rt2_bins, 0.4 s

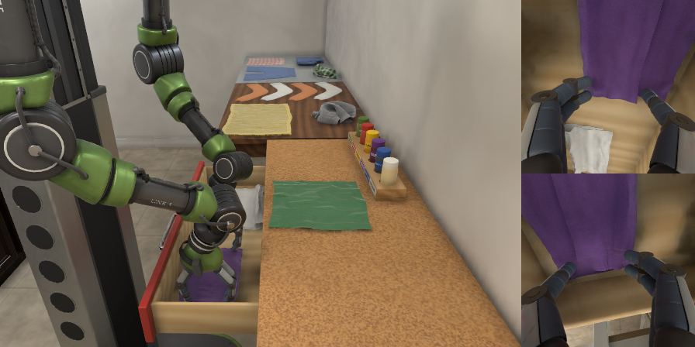R 229 -67 743, 13 2 -99, 98 17 13, 70, tips 0 -57 145, 12 31 146, -12 31 146. L 195 117 743, 13 2 -99, -98 -17 -13, 71, tips 0 57 145, 12 -31 147, -12 -31 147. Base. Camera 480 -663 1369, -20 87 -45, 98 21 -2

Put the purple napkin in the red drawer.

0 118 126 123 126 137 128 113 128 128 128 128 128 128 128 128 128 114 126 124 127 137 128 111 128 128 128 128 128 128 128 128 128 128 128 128
